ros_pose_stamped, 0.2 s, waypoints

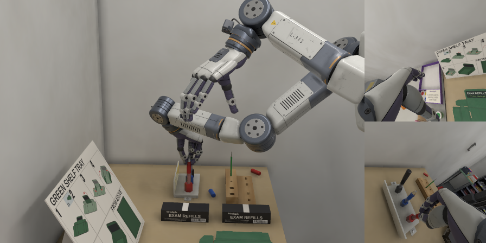R 431 -556 126, 0 -1 -100, -99 -11 0, 0, tips 18 39 124, 23 51 124, 5 57 125, -10 43 56, -22 42 51. L 626 -8 451, 0 0 -100, -100 0 0, 96, tips 15 12 123, 21 -106 124, 4 -106 125, -13 -107 122, -28 -104 102. Base. Camera 1089 916 718, -38 -88 -27, -92 40 0
right_pose: {position: {x: 0.4312, y: -0.5556, z: 0.1256}, orientation: {x: 0.744, y: -0.668, z: 0.004, w: 0.000}}
right_gripper: {position: 0.0004}
right_thumb: {thumb_x: 0.0184, thumb_y: 0.0386, thumb_z: 0.1239}
right_index: {index_x: 0.0228, index_y: 0.0510, index_z: 0.1243}
right_middle: {middle_x: 0.0050, middle_y: 0.0571, middle_z: 0.1254}
right_ring: {ring_x: -0.0102, ring_y: 0.0432, ring_z: 0.0559}
right_little: {little_x: -0.0219, little_y: 0.0417, little_z: 0.0510}
left_pose: {position: {x: 0.6257, y: -0.0085, z: 0.4509}, orientation: {x: 0.707, y: -0.707, z: 0.000, w: 0.000}}
left_gripper: {position: 0.0960}
left_thumb: {thumb_x: 0.0151, thumb_y: 0.0120, thumb_z: 0.1231}
left_index: {index_x: 0.0211, index_y: -0.1057, index_z: 0.1242}
left_middle: {middle_x: 0.0040, middle_y: -0.1062, middle_z: 0.1253}
left_ring: {ring_x: -0.0125, ring_y: -0.1069, ring_z: 0.1216}
left_little: {little_x: -0.0281, little_y: -0.1044, little_z: 0.1022}
base: {forward: 0.0000, left: 0.0000, turn_left: 0.000}

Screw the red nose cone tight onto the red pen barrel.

right_pose: {position: {x: 0.4311, y: -0.5547, z: 0.1254}, orientation: {x: 0.553, y: -0.833, z: 0.002, w: 0.001}}
right_gripper: {position: 0.0000}
right_thumb: {thumb_x: 0.0162, thumb_y: 0.0485, thumb_z: 0.1199}
right_index: {index_x: 0.0218, index_y: 0.0474, index_z: 0.1222}
right_middle: {middle_x: 0.0051, middle_y: 0.0461, middle_z: 0.1200}
right_ring: {ring_x: -0.0103, ring_y: 0.0435, ring_z: 0.0558}
right_little: {little_x: -0.0214, little_y: 0.0412, little_z: 0.0516}
left_pose: {position: {x: 0.6250, y: -0.0084, z: 0.4516}, orientation: {x: 0.707, y: -0.707, z: 0.000, w: 0.000}}
base: {forward: 0.0001, left: 0.0001, turn_left: 0.001}
